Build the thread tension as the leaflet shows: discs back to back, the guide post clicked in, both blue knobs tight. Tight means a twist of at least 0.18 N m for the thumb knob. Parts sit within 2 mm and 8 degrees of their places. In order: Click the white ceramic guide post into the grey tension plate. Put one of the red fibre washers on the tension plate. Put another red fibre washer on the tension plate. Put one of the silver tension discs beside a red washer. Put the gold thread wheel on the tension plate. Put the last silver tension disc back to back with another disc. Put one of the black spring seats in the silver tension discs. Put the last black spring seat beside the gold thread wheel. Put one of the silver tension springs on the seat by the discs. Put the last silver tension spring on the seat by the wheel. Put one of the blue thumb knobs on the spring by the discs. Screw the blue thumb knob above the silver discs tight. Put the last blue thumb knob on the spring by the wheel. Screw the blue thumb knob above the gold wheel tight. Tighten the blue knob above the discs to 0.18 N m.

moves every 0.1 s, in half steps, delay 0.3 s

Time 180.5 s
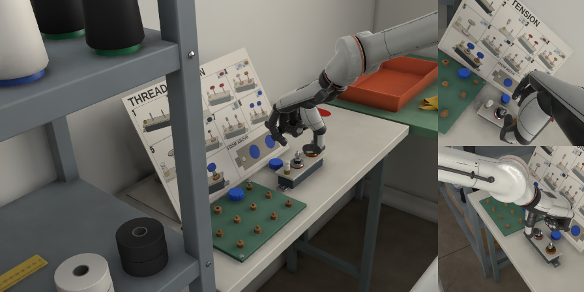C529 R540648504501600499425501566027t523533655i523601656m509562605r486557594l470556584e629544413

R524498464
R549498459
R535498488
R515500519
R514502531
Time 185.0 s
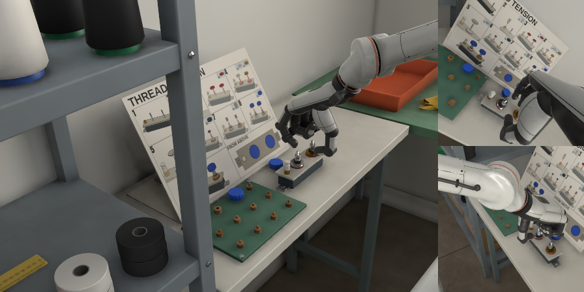C529 R545648504500600500425500566027t523533655i523601656m509562605r486557594l470556584e631544410

R481498477
R473498486
R484500493
R520500499
R542498501
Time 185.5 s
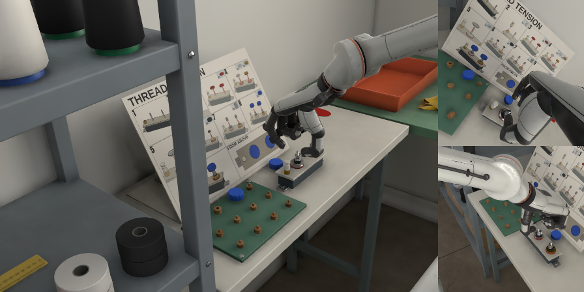C529 R538648502501600500425500566027t523533655i523601656m509562605r486557594l470556584e629544412

R530498500
hold
hold
R506500474500498500500
R509498452500494500500
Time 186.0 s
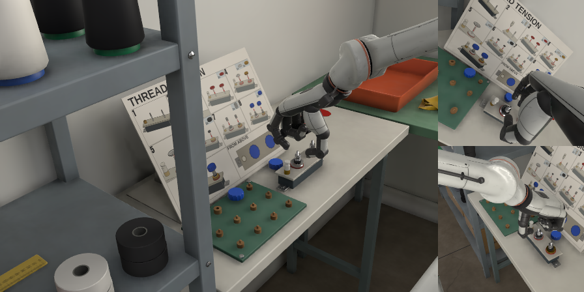C529 R541648501500600500425500566027t523533655i523601656m509562605r486557594l470556584e631544410

R508498476500494500500
R505498514500494500500
R510500529498494500500
R518500527498494500500
R525500520500496500500
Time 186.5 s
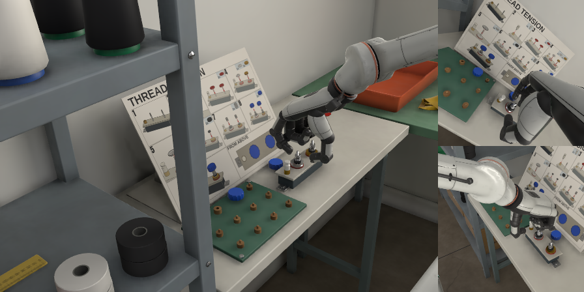C529 R543648495500600501423500564027t523533655i523601656m509562605r486557594l470556584e635545406

R523498516500496500500
R486498529500494500500
R451500541500494500500
R459502517500496498500
R485500485500496500500
